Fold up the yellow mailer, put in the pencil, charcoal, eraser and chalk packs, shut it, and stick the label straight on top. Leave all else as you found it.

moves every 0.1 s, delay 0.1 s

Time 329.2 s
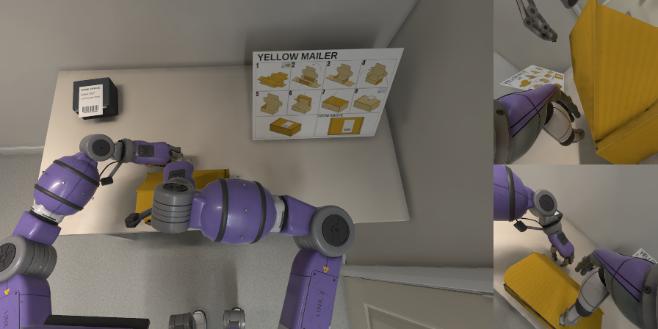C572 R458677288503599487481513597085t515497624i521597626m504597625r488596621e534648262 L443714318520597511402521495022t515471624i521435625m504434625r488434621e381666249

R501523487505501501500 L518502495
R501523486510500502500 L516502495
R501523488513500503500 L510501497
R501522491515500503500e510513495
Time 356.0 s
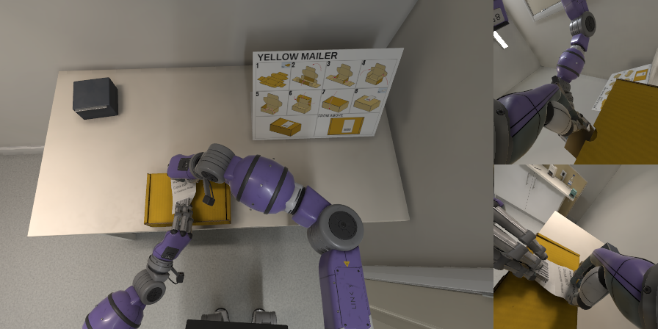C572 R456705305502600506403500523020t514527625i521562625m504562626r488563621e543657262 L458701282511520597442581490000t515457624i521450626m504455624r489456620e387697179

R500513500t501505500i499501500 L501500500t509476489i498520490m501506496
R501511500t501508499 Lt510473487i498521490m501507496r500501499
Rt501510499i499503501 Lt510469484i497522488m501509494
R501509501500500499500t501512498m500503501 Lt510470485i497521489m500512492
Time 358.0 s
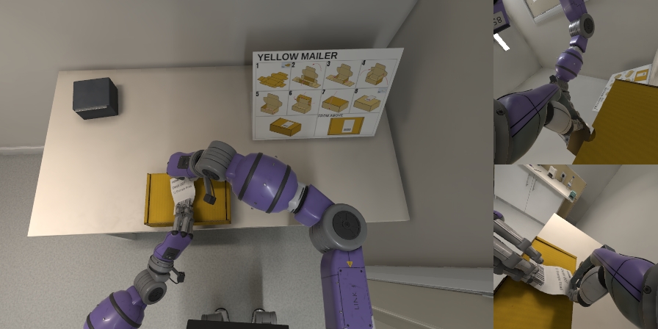C572 R457699305502600507402500522013t515534624i521563626m504563626r488563621e545655263 L458701282511519597442581491000t516456624i521449626m506454624r489456620e387697179

Rt500497500
hold
Rt500498500
hold
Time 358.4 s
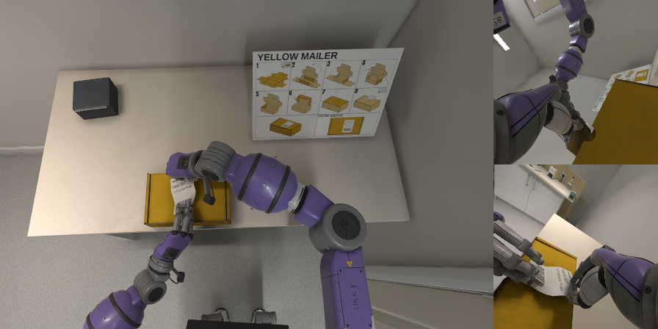C572 R457699304502600507402500522016t515532624i521563626m504563626r488563621e545655263 L458701282511519597442581491000t516456624i521449626m506454624r489456620e387697179

R500497505 L500499501498502502500
R500490513 L500498501495504506500
R499488514 L500497501493506509500
R500493509t497501500 L499497500492507510500t508477489i497521490m499508495
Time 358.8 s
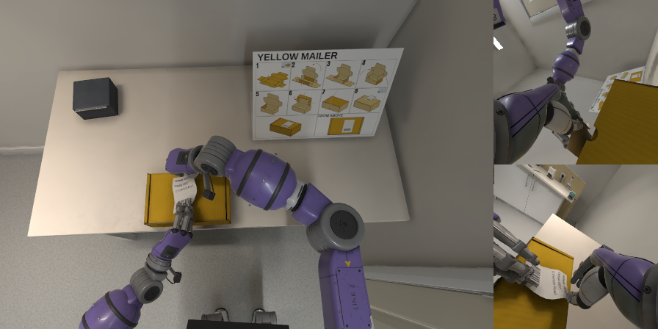C572 R456696308501600507402500522016t518531624i521563626m504563626r488563621e542653263 L458701282515526595436576489000t516456624i522449626m506454625r489456620e385695180

L499496501492507510500t509474487i497523488m499510494r500501499
L500496501492507510500t509472486i497524488e492490503
L501495501493507510500e486481512
L502495501493508510500m500509495e477464524
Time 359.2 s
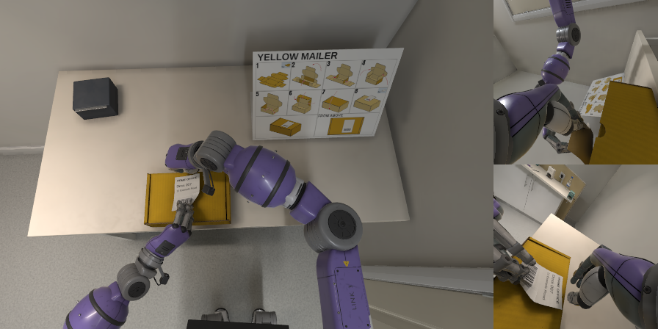C572 R457695309502600507402500522016t515531624i521563626m504563626r488563621e542653263 L458700282519539590424564489000t516456624i522449626m505455624r489457619e380689182

L501496502492507510500t509480491i497520491m500506497r500499501e475452531
L500496502492507510500t509479490i497520490m500505497
L498498501494505508500t509476488i497522489
Lt509472486i496523489m500508495r500501499
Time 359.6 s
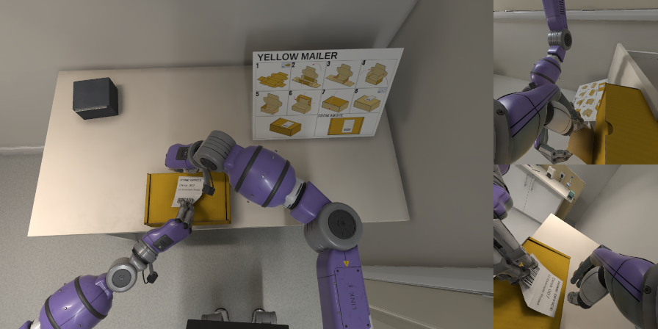C572 R457696309502600507402500522016t515531624i521563626m504563626r488563621e542653263 L458699283521550584415552491000t516456624i523450626m504455624r489456620e372670193

Li496523488m501506496
R500500500 L500500500499500500500m501505497
Lt509480491i497520491m501504498r500499501
Lt509481491i497519491m500506496
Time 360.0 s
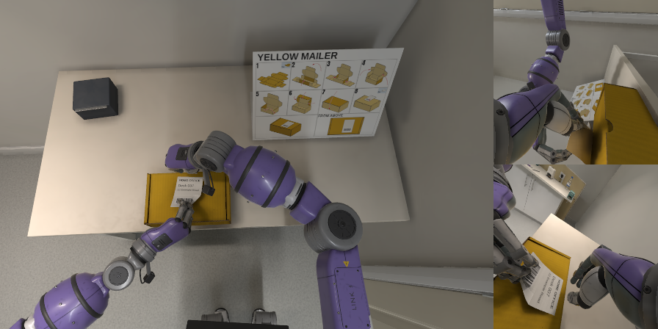C572 R457696309502600507402500522016t515531624i521563626m504563626r488563621e542653263 L458699283521552583415551490000t516456624i522449626m505454625r489457619e371669194

Lm500505497
L501499500500499500500
L501499500500497500500
L501499500500495500500m501503498
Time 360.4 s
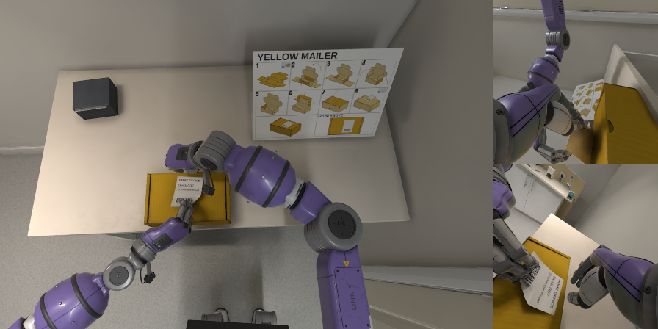C572 R457696309502600507402500522016t515531624i521563626m504563626r488563621e542653263 L458698283520552583415551488000t516456624i522450626m504454624r489456620e371668195

L501499499500494500500
L501499499500495500500
Lm500505497
hold
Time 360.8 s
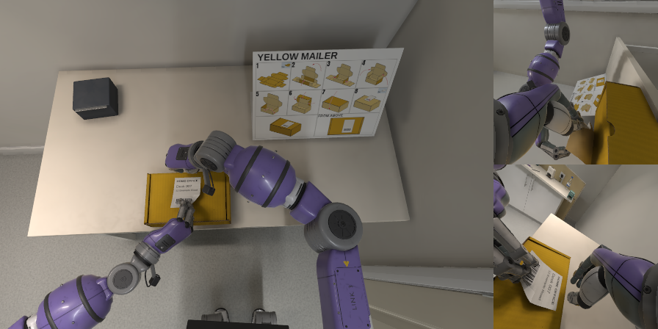C572 R457696309502600507402500522016t515531624i521563626m504563626r488563621e542653263 L458698283514552584416551483000t516456624i522449626m505454624r489456620e371668196

hold
R499506497
R498512493 Lm501504498
R498515492e503505500
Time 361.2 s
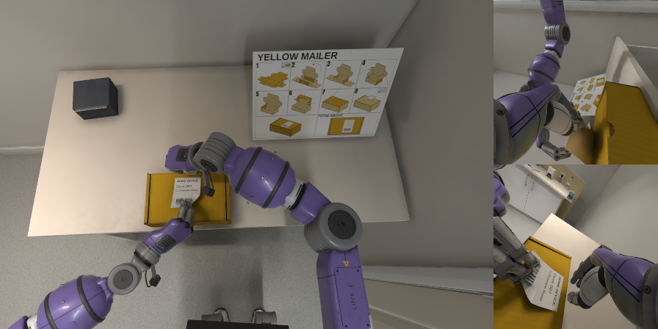C572 R456698308501600507402500522016t515531624i521563626m504563626r488563621e542655263 L459698283514552584416551483000t516456624i522449626m504454624r489456620e371668196

R498515493e502504500
R498516495 L500502500
R499516498 L500503500
R500513500
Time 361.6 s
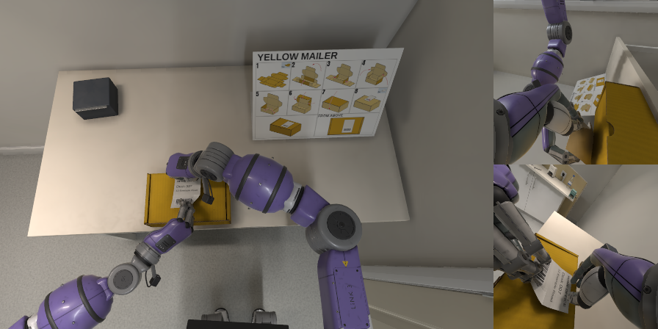C572 R455705306502600507403500522016t515531624i521563626m504563626r488563621e543657263 L458699283514552584416551483000t516456624i522449626m505454625r489456620e372668196

R500508500
R500506500
R501507500 Lt508479491i496521490m500505497
R501507500 Lt508476489i496523489m500506497
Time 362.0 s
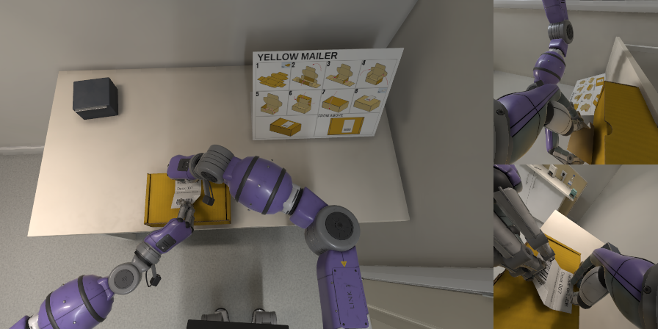C572 R455706306501600507402499522016t515531624i521561625m504563626r488563621e543658262 L458699283514552584416551483000t516456624i522449626m505454624r489456620e372669196

Rt501500500 Lt509473486i496524487m500507496r500501499
L500499499t509471485i496525487
Ri501502500 Lm501504498
L500500500m501502499
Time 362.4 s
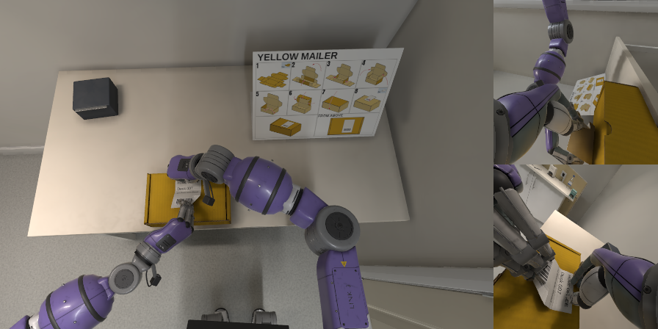C572 R455707306501600507402499522016t515531624i521561625m504563626r488563621e543659262 L458699283514552584416551483000t515456624i522449626m503455624r489457619e372669196

hold
Rt500500501 Lm501505497
Ri500502501
Lt508475488i497522489m501504498
Lt503489496i499510496m500502499
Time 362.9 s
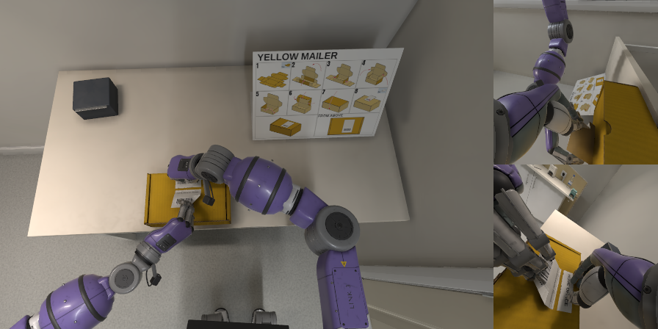C572 R455707306501600507402500522016t515532625i521562625m504563626r488563621e543658262 L458699283514552584416551483000t516456624i522449626m504455625r489457619e372669196

Lt500501500i500499500m499500500
Lt499502500i500498501m499499500r500499500
Rt500499500 Lt499503500i500497501m500498500r500497500
Ri499502501 Lt499503499i500498500m500497500r500496500
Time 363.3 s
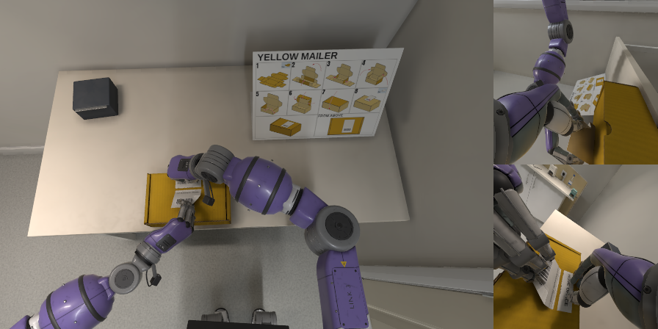C572 R455707306501600507402500522015t515532625i521562625m504563626r488563621e543658262 L459699283514552584416551483000t516458624i522446627m503454625r489457619e372669196

Lt499505499i500495500m500494500r500494501
Lt498512500i500490499m500486501r499485502
Lt498517500i499484498m500485500r499488501
Rt500499500 Lt498517500i499491497m501489500
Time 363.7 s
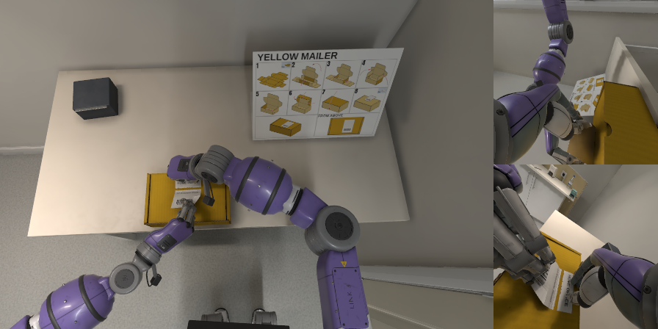C572 R455707305501600507402499522016t515532625i520562625m504563626r488563621e543659262 L459699283514552584416551483006t515464623i522442627m503444625r488446621e372669196

Ri501503501 Lt499514501i499496499r500492501
Ri501503500 Lt500510501i500501501
Rt499499500 Lt500501501
Lt501493500i500501500
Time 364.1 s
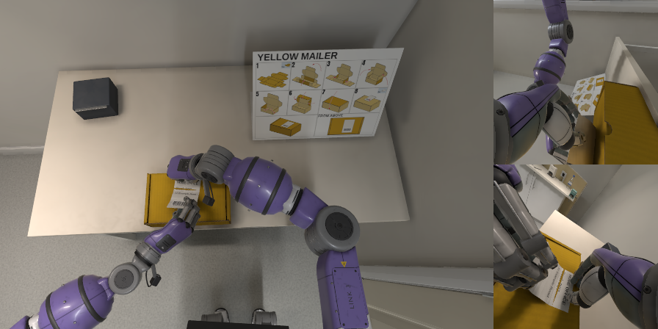C572 R455707306501600507402499522016t516531624i521562625m504563626r488563621e543659262 L458699283514552584416551483030t515480624i521435625m504436625r488436622e372669196

Lt500491500
Rt498499500
hold
Lt500497500i500502500m500501500
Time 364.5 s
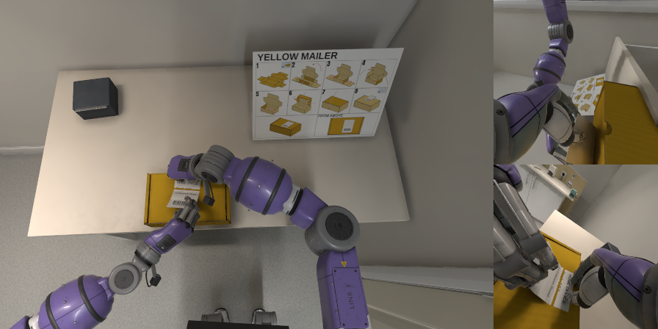C572 R455707306501600507403499522016t516532624i521563625m504563626r488563621e543659262 L458699283514552584416551483021t515472624i521436625m504436625r488435622e372669196

Lt501490497i500506498m500503499
Lt501500500i500501500m500499500
Ri501501501 Lt500496499i500502500m500501500
Lt500495499i500502500m500501500
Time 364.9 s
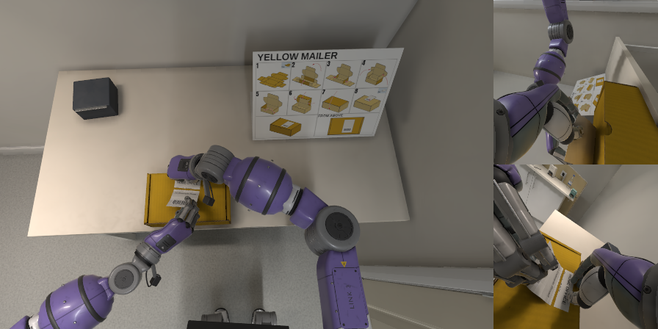C572 R455707306501600507403499522016t516531624i521563625m504563626r488563621e543659262 L458699283514552584416551483014t516467623i521439625m504437625r488435622e372669196

Rt498499500 Lt500495499
Lt500499500i500500499m500500499
Rt499499501 Lt500503501i500498500m500499500
Ri500502501 Lt500504502i500497501m500498501
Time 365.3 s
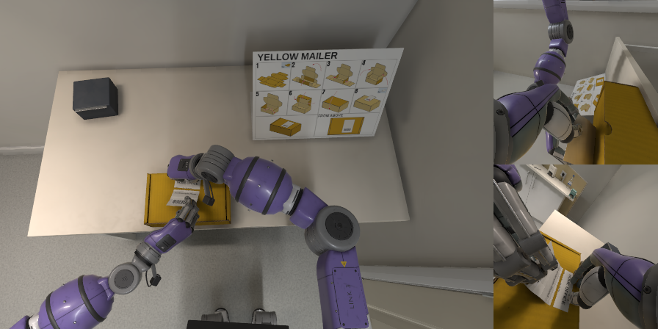C572 R455707306501600507403499522017t514531624i521562625m504563626r488563621e543659262 L458699283514552584416551483009t515463622i521441624m504438624r488435622e372669196

L500502495t500504501i500497501
L500505489t500503501
Rt500499500 L501506484501497495500t500502500
L501505482502493489500t500503500i500498500m500499500r500499500
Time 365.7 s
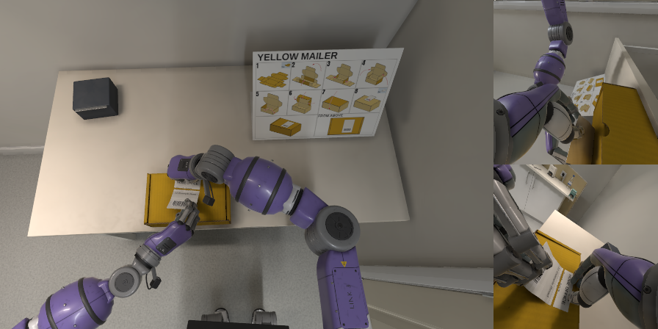C572 R455707306501600507403499522016t514532625i521562626m504563626r488563621e543659262 L459700280514551585416552483016t515468624i521437625m504437625r488435622e371669193

L501503482502491486500t500504500m500498500
Rt501499500 L501501483503490485500i500498500
L501500485503490485500
L501500486503490486500
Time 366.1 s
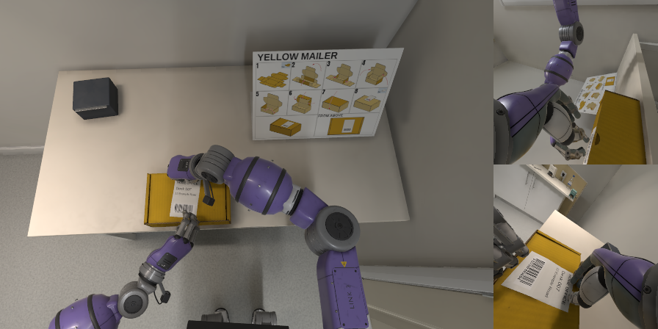C572 R455707306501600507402499522016t514531624i521562626m504563626r488563621e543659262 L459701272513546588431568475021t515471624i521435625m504435625r488435622e373676187

Rt501499500 L501500486503490486500
Ri500502500 L501500486503490486500
L501500490502493490500
Rt501499500
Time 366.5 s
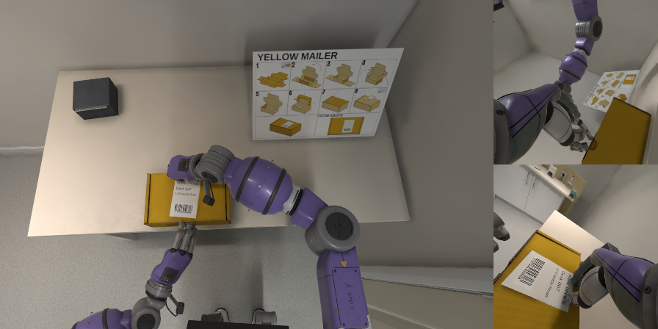C572 R455707306501600507402499522017t514531624i521562625m504563626r488563621e543659262 L459701266509540591451581469022t515472624i521435625m504435625r488435622e377683182

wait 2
Rt502500501
Ri500501501
R501506500500499499500t502500500
R501506501500497499500t502499500
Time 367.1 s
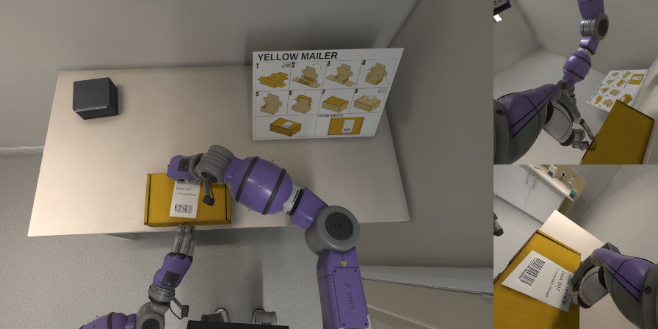C572 R455707306501600507402499522016t515531625i521563625m504563626r488563621e543659262 L459701266508540591452582469022t515472624i521435625m504435625r488435622e377683182

R501506501500495499500
R501506501500495499500
R501506501499495499500
R501506501499494499500
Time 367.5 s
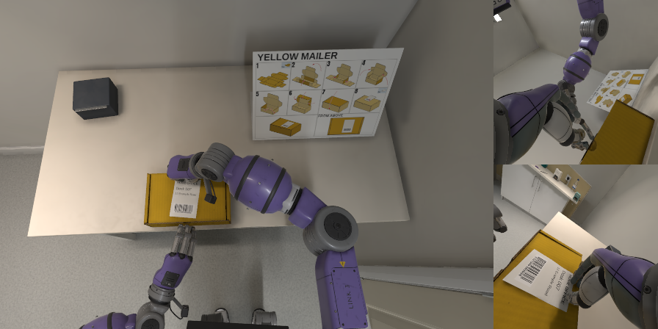C572 R455707306500600507401499516017t517531624i521562625m504563626r488563621e541659262 L459701266508540591452582469022t515472624i521435625m504435625r488435622e377683182

R501506500500495499500t499500500
hold
Rt497501500
hold
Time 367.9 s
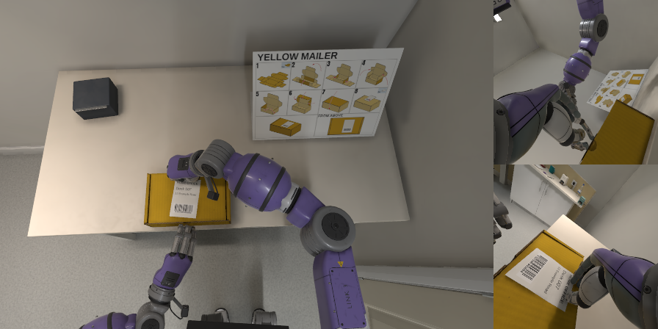C572 R455707306500600507401499510016t516532624i521562626m504563626r488563621e541659262 L459701266508540591452582469022t515472624i521435625m504435625r488435622e377683182

Rt497501500
R502505500
R502503500t498500500
R501502500500498499500t498500500
R501502501500495499500t500499500
R500502501500492500500
R500502501500491500500
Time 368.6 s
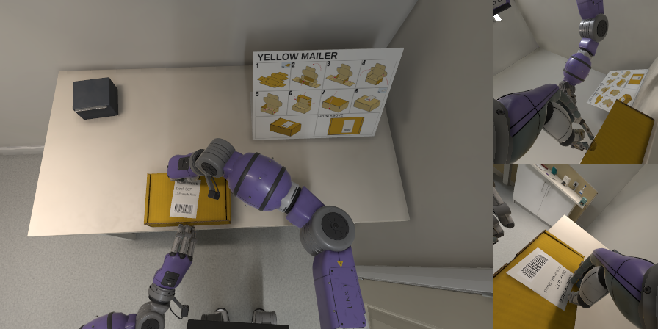C572 R455706306500600507400500506017t514531624i521563626m504563626r488563621e539660262 L459701266508540591452582469022t515472624i521435625m504435625r488435622e377683182

R500502501500491499500t501500500
R500502501500492499500i501500500
R500502500500493499500i501500499
hold
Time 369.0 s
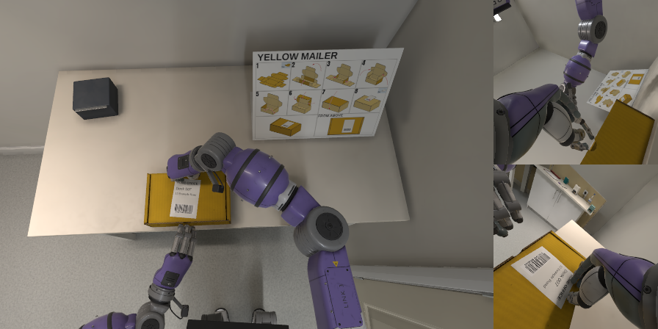C572 R455707307499600508400500493017t515531624i521563626m504563626r488563621e536660262 L459701266508540591452582469022t515472624i521435625m504435625r488435622e377683182

R501502500
Ri500499500
Ri499499500
hold
R499502500
R497501500i500499500
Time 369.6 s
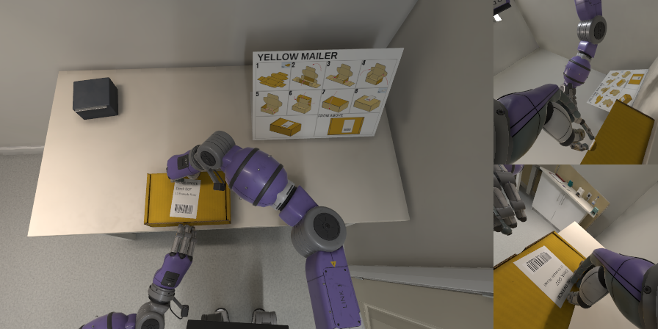C572 R455707306499600507400500491017t515531624i521563625m504563626r488563621e536660262 L459701266508540591452582469022t515472624i521435625m504435625r488435622e377683182

R496501501
R496501501i500500501
R496501500
R497501500t500501500
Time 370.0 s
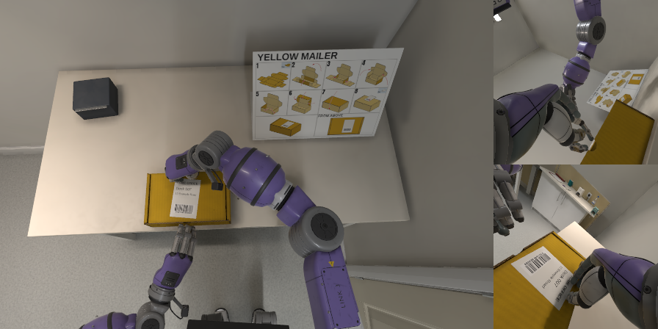C572 R454707307500600507400500491016t515531625i521560625m504563626r488563621e534660262 L459701266508540591452582469022t515472624i521435625m504435625r488435622e377683182

Ri500503501
Ri500504501
Ri500505501
hold
R501499500i500505502
R505493498
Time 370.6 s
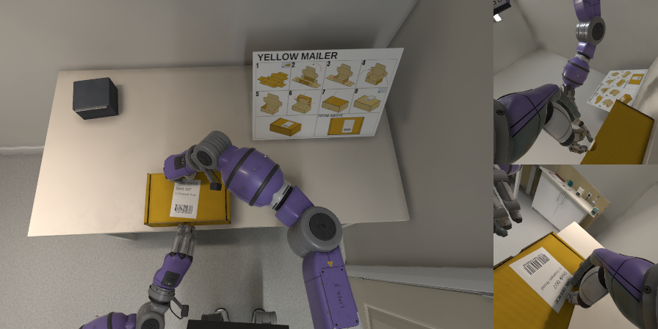C572 R453707307500600507400500491016t515531625i521561625m504563626r488563621e534660262 L459701266508540591452582469022t515472624i521435625m504435625r488435622e377683182

R512490496500501500500i500504501
R525493492500504500500i500499499e535497501
R535498488499505500500i500498499e547501498
R539500487499505501500e548502496
